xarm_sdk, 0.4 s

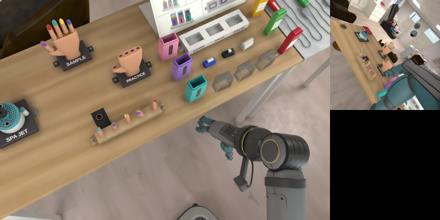R 338 -175 358, 0 0 -100, 100 0 0, 81, tips 13 -10 103, 18 89 104, 3 90 105. Base. Camera 298 60 1061, 24 -27 -93, -69 -72 3
arm.set_servo_cartesian([338.0, -174.7, 357.6, 179.9, 0.1, 90.0])
arm.set_gripper_position(850)
arm.move_thumb(12.6, -10.3, 103.3)
arm.move_index(17.8, 89.0, 104.3)
arm.move_middle(3.4, 89.6, 105.3)
base.move(0.0, 0.0, 0.0)

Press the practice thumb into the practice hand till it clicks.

arm.set_servo_cartesian([338.4, -174.9, 357.5, 179.9, 0.1, 90.0])
base.move(62.9, -92.3, -0.1)
